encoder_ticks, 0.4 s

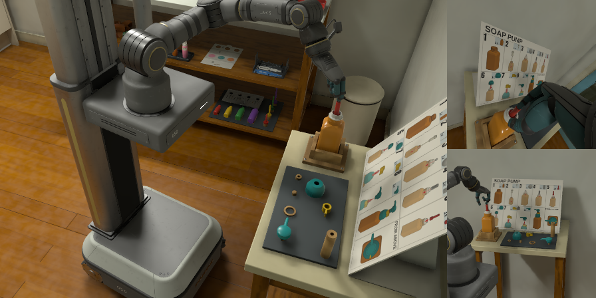R joints -81 83 -106 98 78 65 31, 546 162 199, 19 20 -96, 73 -69 0, 13, tips 13 21 104, 13 56 105, 5 37 62. Torso joints 529. Base. Camera 711 -759 812, -34 65 -68, 87 49 3
1122,2997,842,3160,2931,2788,2399,13,13,21,104,13,56,105,5,37,62,529,0,0,2048

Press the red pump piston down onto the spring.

1134,2967,827,3141,2915,2807,2367,14,13,21,104,12,59,105,5,37,62,529,0,0,2048
